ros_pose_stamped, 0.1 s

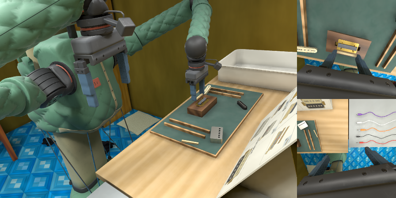R 560 -400 329, 0 0 -100, 0 -100 0, 110. L 601 96 76, 0 0 -100, -21 -98 -1, 59. Camera 866 -745 515, -47 76 -45, 88 46 -13
right_pose: {position: {x: 0.5604, y: -0.4002, z: 0.3288}, orientation: {x: 1.000, y: -0.001, z: -0.001, w: 0.000}}
right_gripper: {position: 0.1100}
left_pose: {position: {x: 0.6010, y: 0.0963, z: 0.0756}, orientation: {x: -0.994, y: 0.105, z: -0.002, w: 0.003}}
left_gripper: {position: 0.0588}

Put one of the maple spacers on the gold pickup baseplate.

right_pose: {position: {x: 0.5602, y: -0.4002, z: 0.3289}, orientation: {x: 1.000, y: -0.001, z: -0.001, w: 0.000}}
left_pose: {position: {x: 0.6019, y: 0.0968, z: 0.0715}, orientation: {x: -0.994, y: 0.107, z: -0.002, w: 0.005}}
left_gripper: {position: 0.0489}
